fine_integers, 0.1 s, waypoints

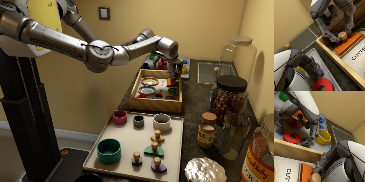R 720 178 48, -1 0 -100, 38 92 -1, 14, tips 16 34 134, 26 67 136, 6 62 134, -11 46 62. L 647 302 25, -1 0 -100, -100 8 1, 66, tips 12 -10 134, 26 -92 135, 7 -92 135, -11 -44 72. Base. Camera 783 -948 573, -20 85 -48, 97 22 -1
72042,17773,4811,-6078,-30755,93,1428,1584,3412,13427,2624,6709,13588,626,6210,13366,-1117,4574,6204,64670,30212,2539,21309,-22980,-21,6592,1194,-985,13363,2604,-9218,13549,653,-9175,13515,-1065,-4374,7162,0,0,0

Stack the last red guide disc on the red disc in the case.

72017,17803,4636,-5930,-30751,102,1621,1585,3367,13372,2681,6764,13589,626,6310,13366,-1113,4496,6265,64729,30238,1979,21280,-23082,25,4605,1349,-1915,13364,2603,-8337,13549,653,-8296,13516,-1065,-4373,7127,-21,-46,5
